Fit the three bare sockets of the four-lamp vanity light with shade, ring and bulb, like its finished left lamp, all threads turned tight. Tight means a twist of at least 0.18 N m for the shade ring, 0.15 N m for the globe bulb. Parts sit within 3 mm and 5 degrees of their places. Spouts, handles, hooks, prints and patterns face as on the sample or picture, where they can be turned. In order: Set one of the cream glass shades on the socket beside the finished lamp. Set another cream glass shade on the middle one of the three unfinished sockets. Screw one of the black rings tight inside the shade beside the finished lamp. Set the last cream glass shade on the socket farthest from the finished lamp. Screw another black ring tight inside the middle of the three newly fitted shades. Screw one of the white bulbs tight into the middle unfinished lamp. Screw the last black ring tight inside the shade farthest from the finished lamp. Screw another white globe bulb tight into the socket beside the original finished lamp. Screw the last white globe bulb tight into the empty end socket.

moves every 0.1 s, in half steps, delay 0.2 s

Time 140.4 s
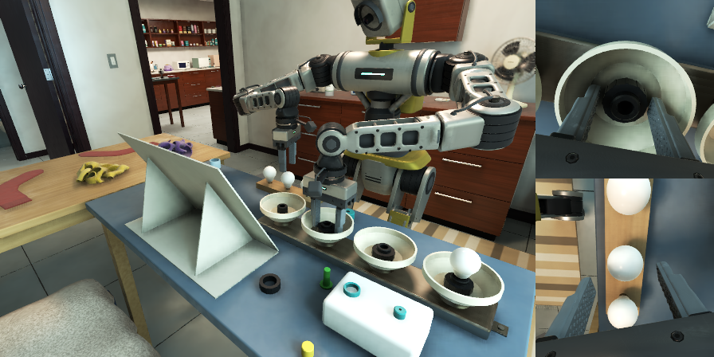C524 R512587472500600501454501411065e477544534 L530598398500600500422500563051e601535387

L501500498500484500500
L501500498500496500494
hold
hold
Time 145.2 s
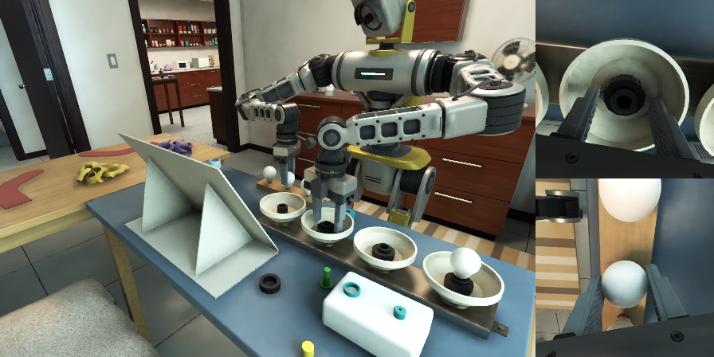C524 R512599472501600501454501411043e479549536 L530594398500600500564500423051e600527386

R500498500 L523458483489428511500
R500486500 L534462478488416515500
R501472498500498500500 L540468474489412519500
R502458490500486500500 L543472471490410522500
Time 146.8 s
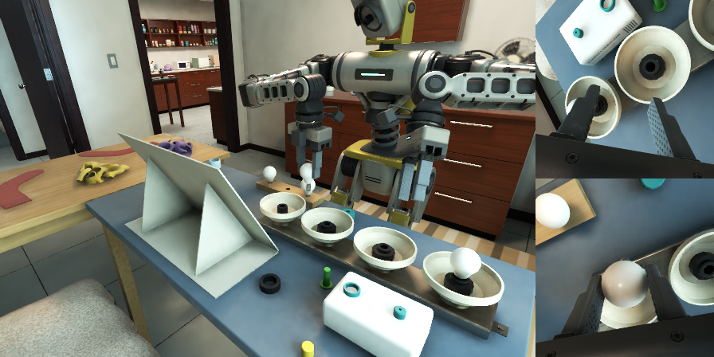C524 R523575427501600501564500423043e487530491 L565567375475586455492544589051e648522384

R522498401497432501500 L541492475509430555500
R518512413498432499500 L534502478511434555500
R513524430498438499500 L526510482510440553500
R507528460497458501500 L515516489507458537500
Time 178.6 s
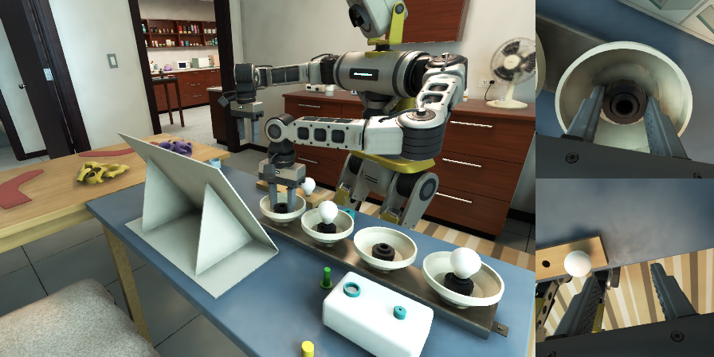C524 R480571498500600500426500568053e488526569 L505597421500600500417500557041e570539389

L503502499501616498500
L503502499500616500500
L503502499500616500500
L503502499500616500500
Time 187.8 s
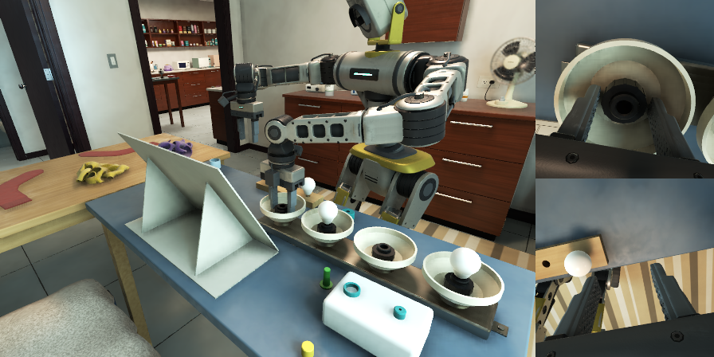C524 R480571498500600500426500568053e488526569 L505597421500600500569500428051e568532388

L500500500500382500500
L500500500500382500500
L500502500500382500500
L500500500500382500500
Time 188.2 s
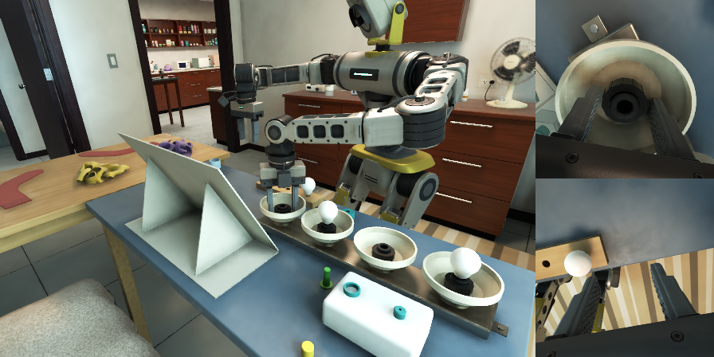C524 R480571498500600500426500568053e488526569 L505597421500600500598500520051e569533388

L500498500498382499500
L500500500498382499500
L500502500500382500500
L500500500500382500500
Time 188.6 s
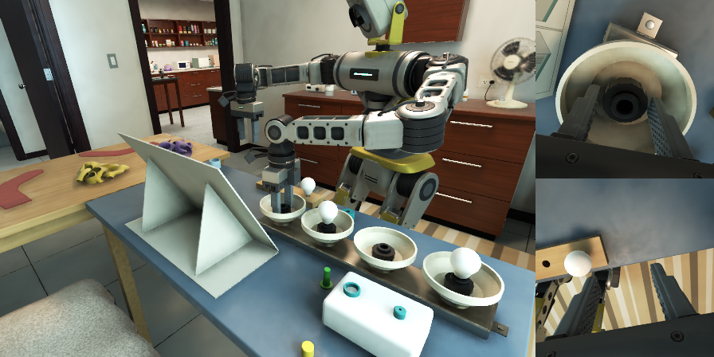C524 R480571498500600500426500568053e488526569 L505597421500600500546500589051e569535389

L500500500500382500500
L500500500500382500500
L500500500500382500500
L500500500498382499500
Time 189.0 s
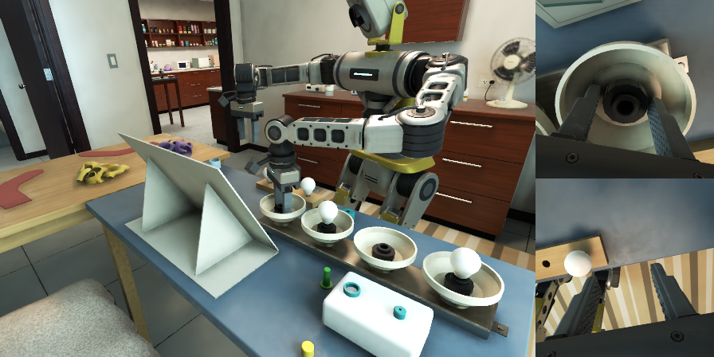C524 R480571498500600500426500568053e488526569 L505598421500600500459500591051e569538389

L500500500498384499500e499508504
L500500500500384500500
L500500500500382500500
L500500500500384500500
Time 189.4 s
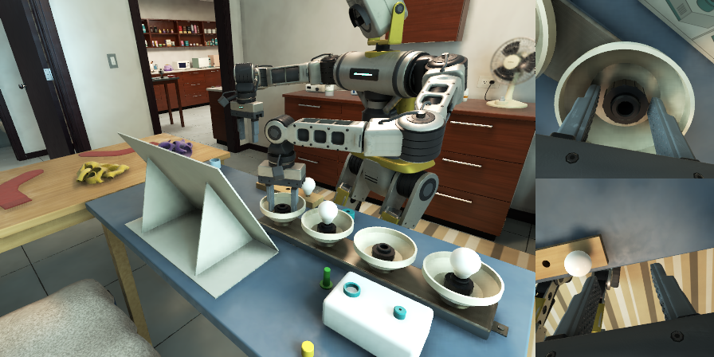C524 R480571498500600500426500568053e488526569 L505597421500600500403500526051e570540390

L499500502500398500500
L500502500500418500487
L500500500500444500500
L500500500500466500500
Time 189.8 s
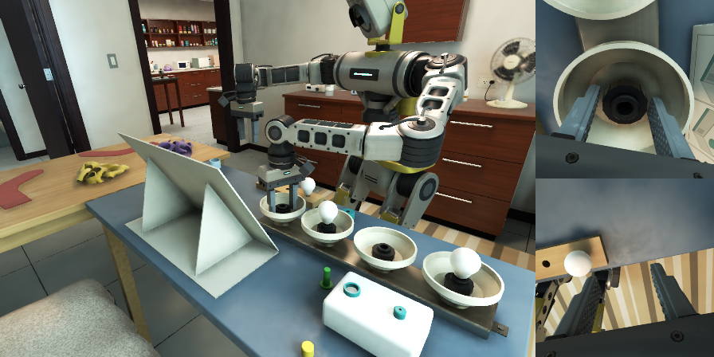C524 R480571498500600500426500568053e488526569 L505597421500600500415500448051e570543391

hold
L500500500500496500500
L500500500500500500495
hold
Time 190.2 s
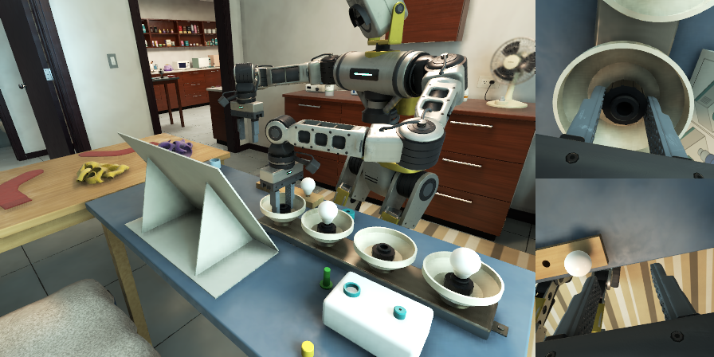C524 R480571498500600500426500568053e488526569 L505598421500600500428500430041e571544391

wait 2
L500500500500534500500
L500500500500572500500
L500500500500594500500
L500500500500604500500
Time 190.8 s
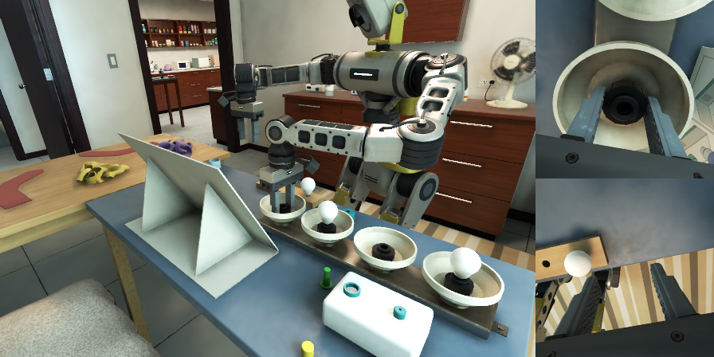C524 R480571498500600500426500568053e488526569 L505598421500600500426500433041e571544391

L500500500500608500500
L500500500500610500500
L502500501500610500500
L502500501500610500500
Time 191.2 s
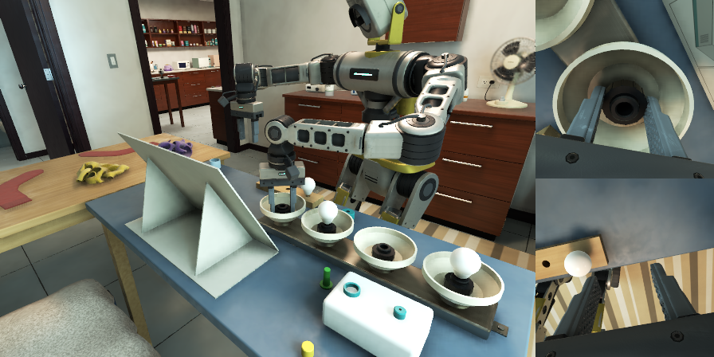C524 R480571498500600500426500568053e488526569 L505598421500600500400500509041e570542390

L502500501500610500500e498480495
L502500501500610500500
L502500501500610500500
L503500499500610500500
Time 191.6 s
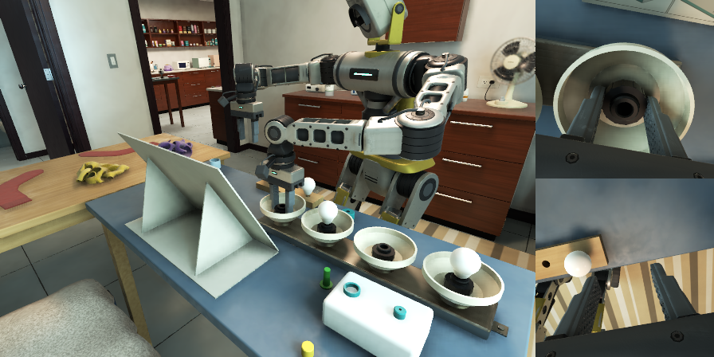C524 R480571498500600500426500568053e488526569 L504598421500600500440500580041e569538389

L503500499500610500500
L503500499500610500500
L503500499500610500500
L503500499500610500500
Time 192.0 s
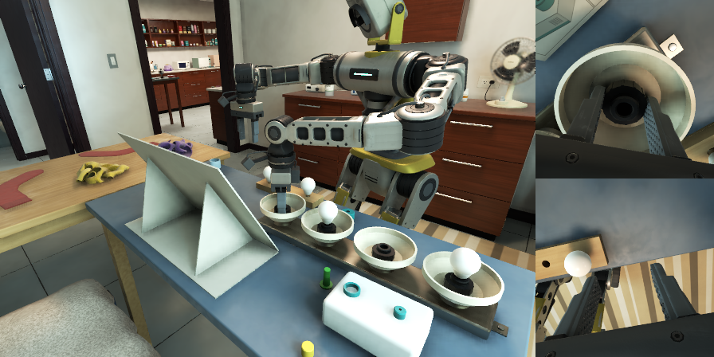C524 R480571498500600500426500568053e488526569 L504598421500600500519500598041e569536389

L503500497498610499500
L503500497498610499500
L501500496498610499500
L501500496500608500500
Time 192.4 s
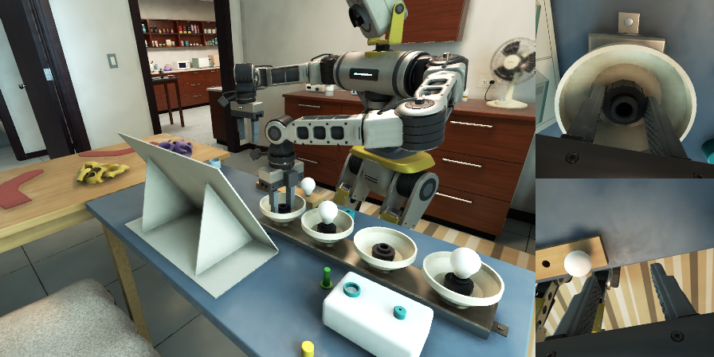C524 R480571498500600500426500568053e488526569 L505598421500600500585500552041e569534389

L501500496500608500500
L501500496498610499500
L501500496498610499500
L500500496500610500500
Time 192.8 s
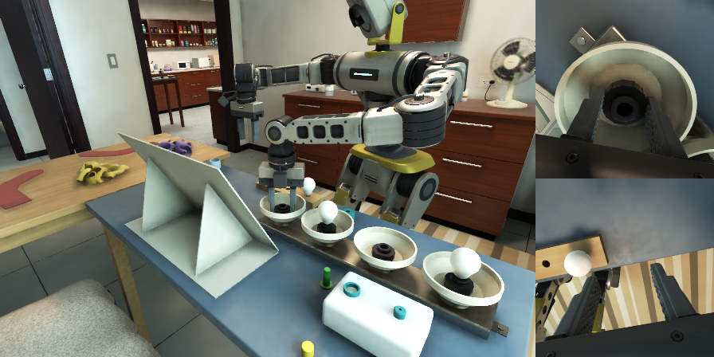C524 R480571498500600500426500568053e488526569 L505598421500600500598500482041e568533388

L499500497500610500500
L499500497500608500500
L499498497500594500500
L499498497500576500500
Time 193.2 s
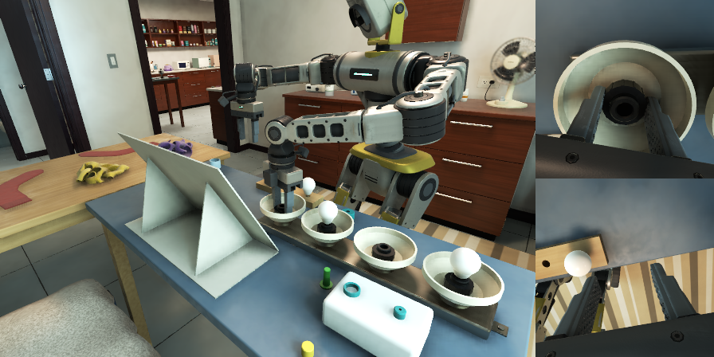C524 R480571498500600500426500568053e488526569 L505598421500600500544500410041e568531388

L499498497500552500500
L498498499500530500510
L498498499500506500500
L498498499500484500500
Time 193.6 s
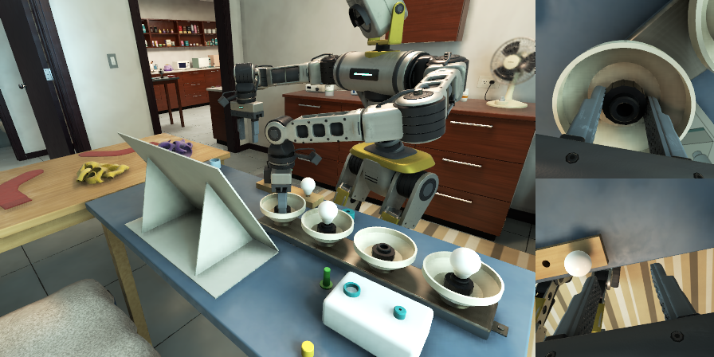C524 R480571498500600500426500568053e488526569 L505598421500600500491500400041e568531388

L500500500500456500500
L502502501500430500500
L502500501500408500500
L500500500500394500500
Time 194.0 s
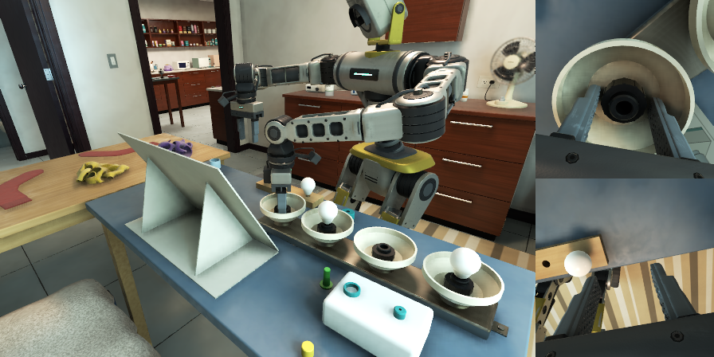C524 R480571498500600500426500568053e488526569 L505598421500600500499500400051e568531388

L500500500500386500500
L500500500500384500500e500500500
L500500500500386500500
L500500500500386500500
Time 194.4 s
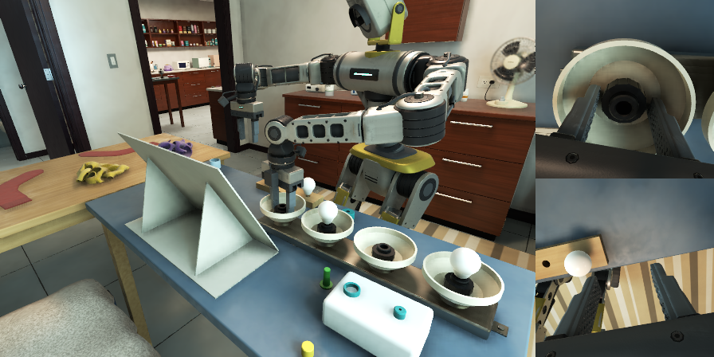C524 R480571498500600500426500568053e488526569 L505598421500600500569500427051e568532388

L500502500500384500500
L500500500500384500500
L500500500500386500500
L500500500500386500500
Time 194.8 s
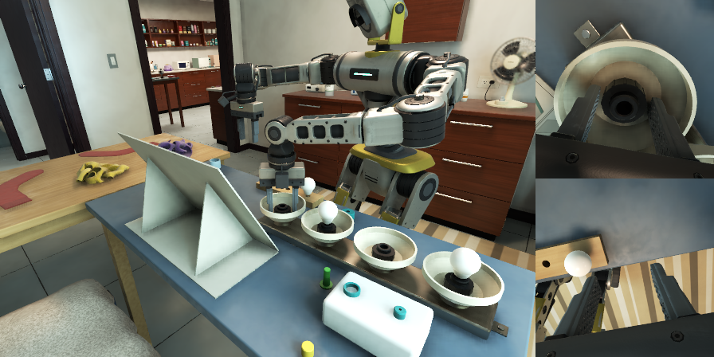C524 R480571498500600500426500568053e488526569 L505598421500600500600500506051e569533389

L500500500500384500500
L500500500498384499500
L500500500498386499500
L500500500500386500500
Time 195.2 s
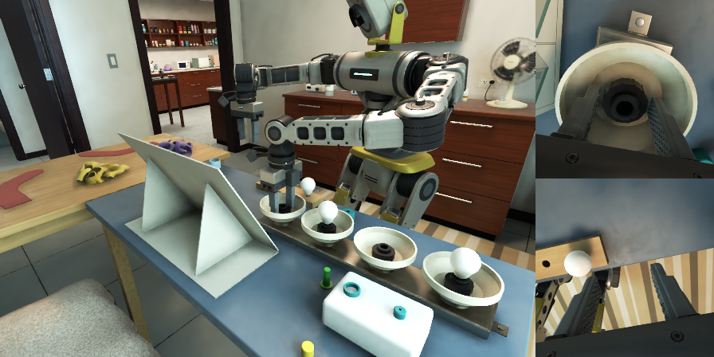C524 R480571498500600500426500568053e488526569 L505598421500600500560500580051e569535389

L500500500500384500500
L500500500500388500500
L500500500500402500500
L500500500500420500487
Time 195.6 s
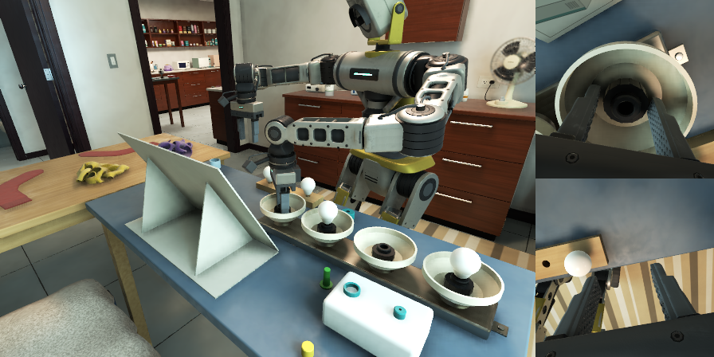C524 R480571498500600500426500568053e488526569 L505598421500600500477500597051e569538389

L500500500498444499500
L500500500498468499500
L500500500500486500500
hold
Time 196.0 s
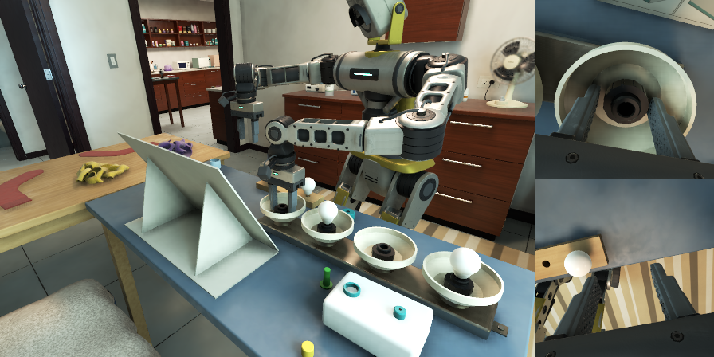C524 R480571498500600500426500568053e488526569 L505598421500600500425500566051e570539390

hold
L503500499500500500500
hold
L502500501500500500496
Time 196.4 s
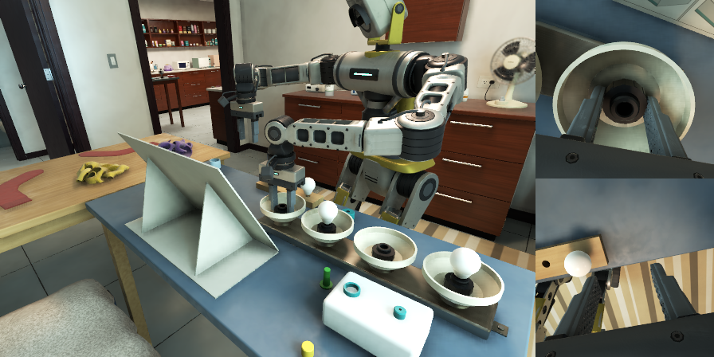C524 R480571498500600500426500568053e488526569 L505598421500600500421500561041e570540390

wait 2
L503500499500534500500
L503500499500568500500
L503500499500590500500
L503500499500602500500
L503500499500606500500
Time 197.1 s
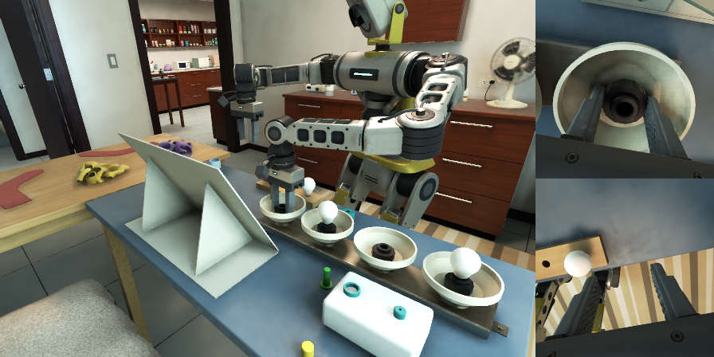C524 R480571498500600500426500568053e488526569 L505598421500600500438500579041e570539389

L503500499500606500500
L503500499500606500500
L503500499500608500500
L503500499500608500500
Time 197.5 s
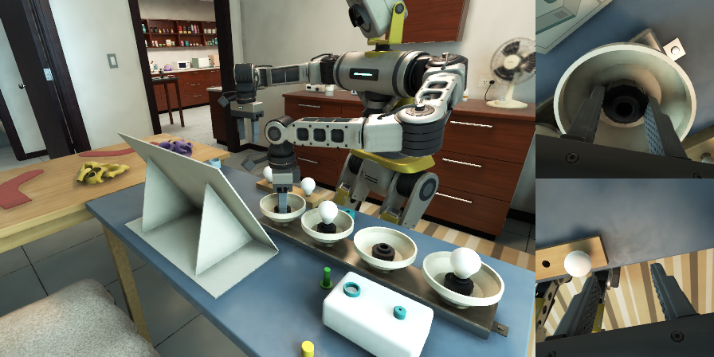C524 R480571498500600500426500568053e488526569 L505598421500600500510500599041e569537389

L503500499500606500500
L501500498500606500500
L501500498500608500500
L501500498500608500500
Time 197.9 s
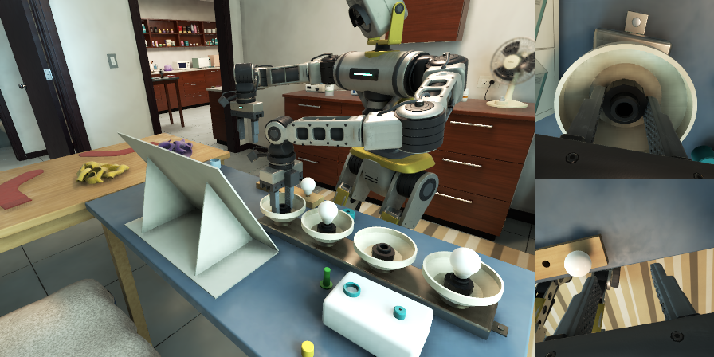C524 R480571498500600500426500568053e488526569 L505598421500600500578500562041e569535389

L501500498500606500500
L501500498500606500500
L503500499500606500500e499486497
L502500501500596500500
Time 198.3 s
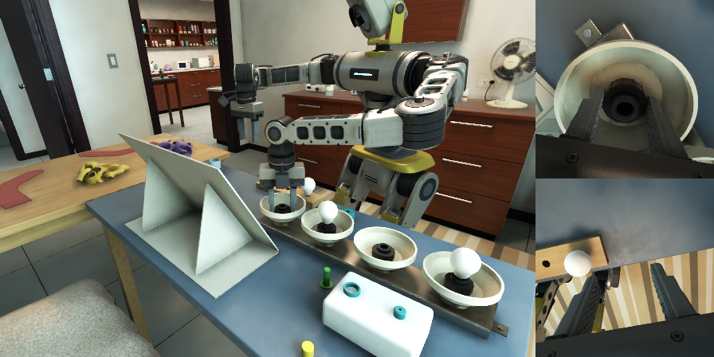C524 R480571498500600500426500568053e488526569 L505598421500600500599500488043e569534389

L503500503500582500500
L504500501500568500500
L503500499500554500500
L501500498500540500504
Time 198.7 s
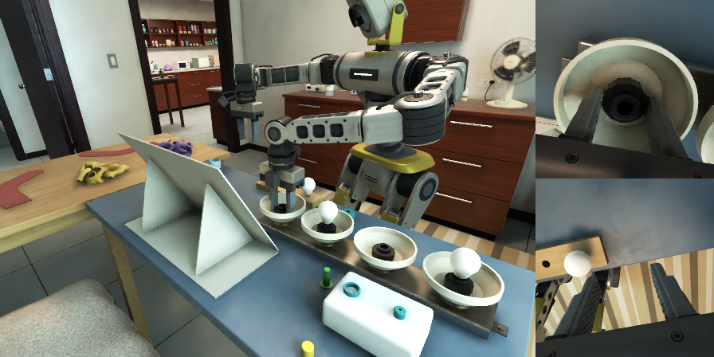C524 R480571498500600500426500568053e488527569 L504598421500600500573500432043e568532388

L501500498500530500500
L503500499500520500500
hold
L501500498
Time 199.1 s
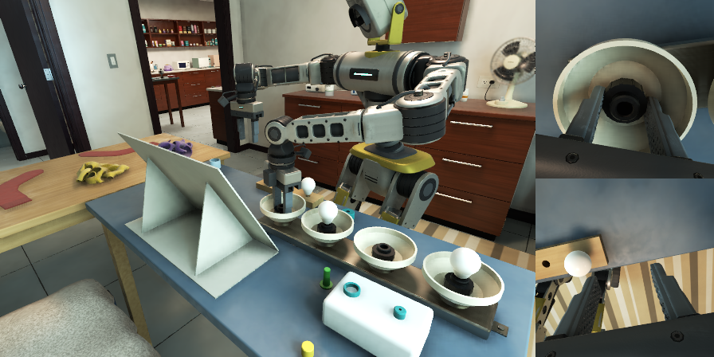C524 R480571498500600500426500568053e488526569 L505598421500600500543500410042e568531388

hold
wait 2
L501500498498502499510
L501500498498502499509
hold
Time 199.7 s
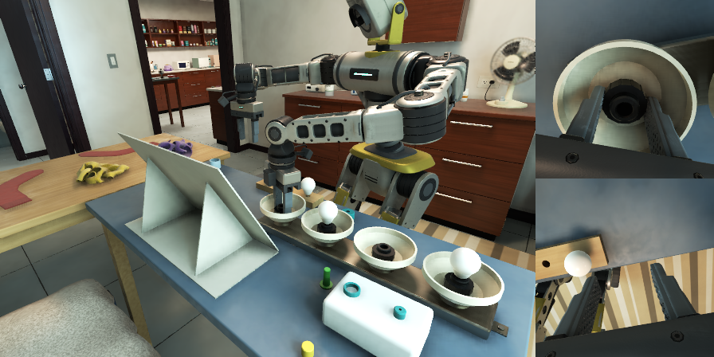C524 R480571498500600500426500568053e488526569 L505598421500600501540501408042e568531388

hold
hold
hold
L500486500
L500468500
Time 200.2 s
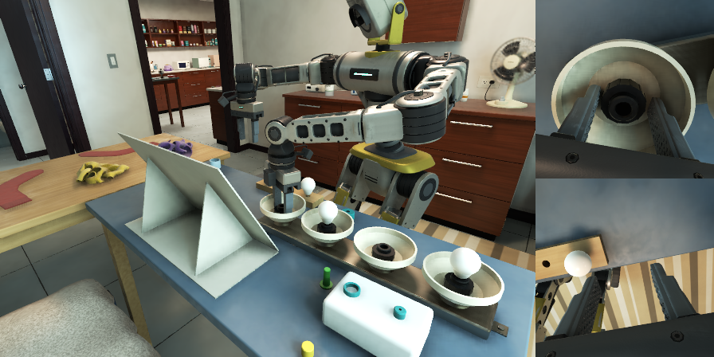C524 R480571498500600500426500568053e488526569 L505598421500600500539500408051e568531388

L499456502500494500500
L504452508500482500503
L512454519500454500500
L520462533500428500500
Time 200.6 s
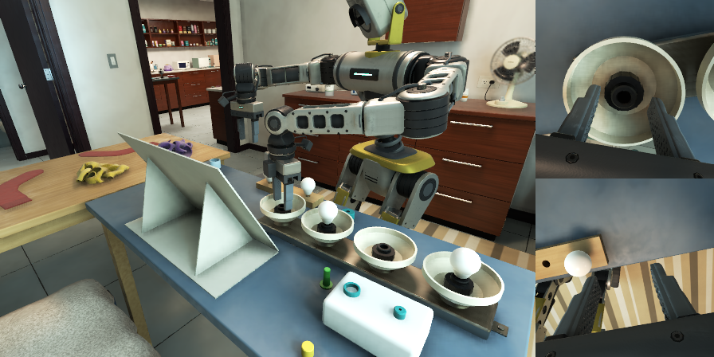C524 R480571498500600500426500568053e488526569 L505591421500600500543500409051e568528388

L527472548500414500500
L532480557500410500504
L536486563500408500500
L537490565502408501500
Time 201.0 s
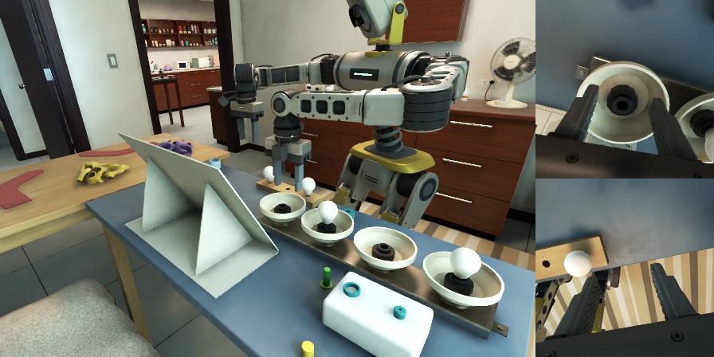C524 R480571498500600500426500568053e488526569 L510583430500600499583500445058e568525387

L537494565502408501500e485498511
L538496563501408498504
L536498563501408498500
L535504560500410500500
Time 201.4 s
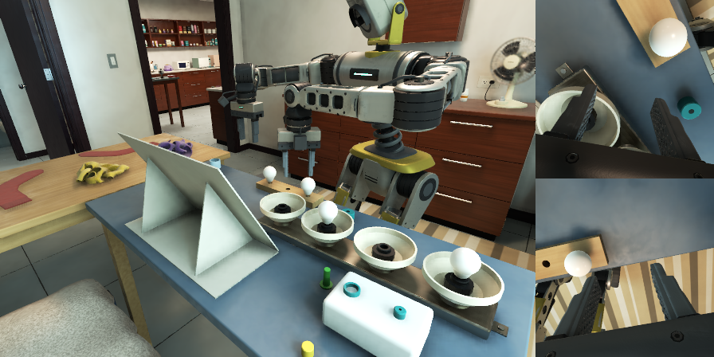C524 R480571498500600500426500568053e488527569 L518581444499600500599501511062e566525389

L530514552500412500500
L523522541500418500500
L513526522500442500500
L505524508502470501503
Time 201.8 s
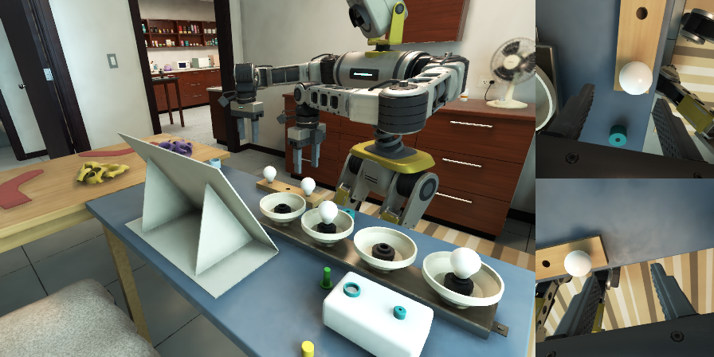C524 R480571498500600500426500568053e488527569 L524582455500600499577500564062e562528393

L503516503502488501500
hold
hold
hold
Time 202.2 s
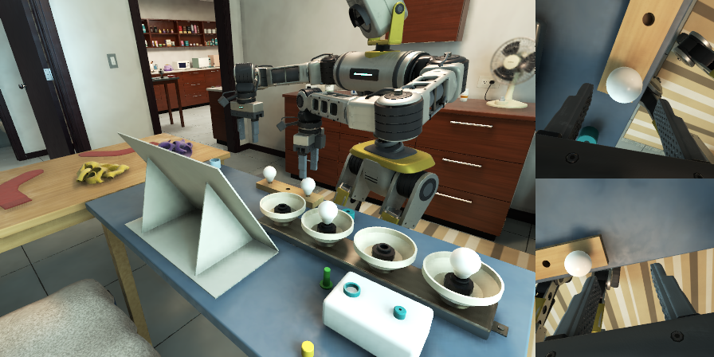C524 R480571498500600500426500568053e488527569 L526587458500600500555500584065e561531394

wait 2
L498510499
L498520499500500500497
L500530500
L500534500
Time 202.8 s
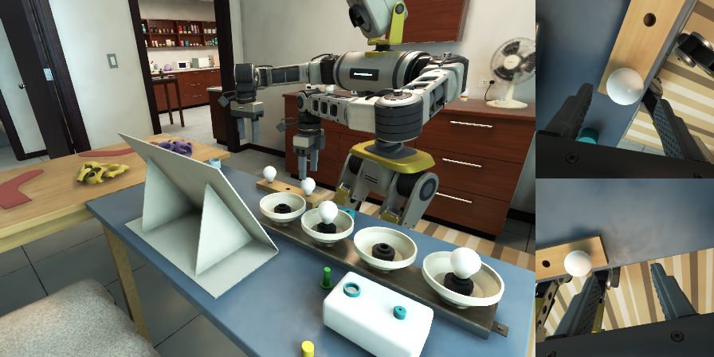C524 R480571498500600500426500568053e488527569 L526588458500600500555500584065e561532394

L500532500
L498528499
L500524500
L500520500
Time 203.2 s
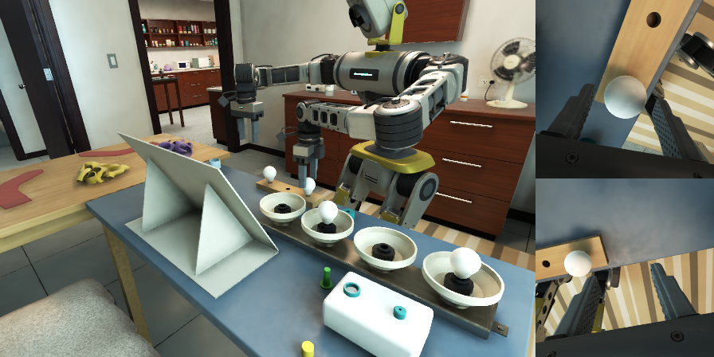C524 R480571498500600500426500568053e488527569 L526595458500600500555500584062e561535395

hold
hold
L500500500500500500478
hold
